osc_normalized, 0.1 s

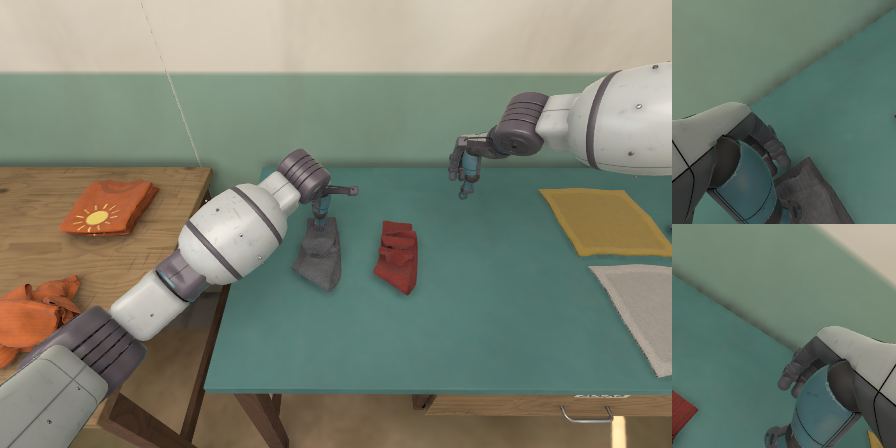R 830 -306 947, 0 0 -100, 100 -1 0, 49, tips 21 23 153, 30 93 155, 5 93 154. L 818 41 843, 0 0 -100, -100 0 0, 42, tips 21 -27 153, 30 -89 155, 6 -89 154. Base. Head 0 46. Camera 189 0 1459, 70 0 -72, 0 -100 0

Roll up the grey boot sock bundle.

[0.000, 0.000, 0.000, 0.000, 0.000, 0.000, 0.17, 0.000, 0.000, 0.000, 0.000, 0.000, 0.000, 0.000, 0.000, 0.000, -0.006, -0.003, -0.020, 0.000, 0.000, 0.000, 0.30, 0.000, 0.000, 0.000, 0.000, 0.000, 0.000, 0.000, 0.000, 0.000, 0.000, 0.000, 0.000, 0.000, 0.000]
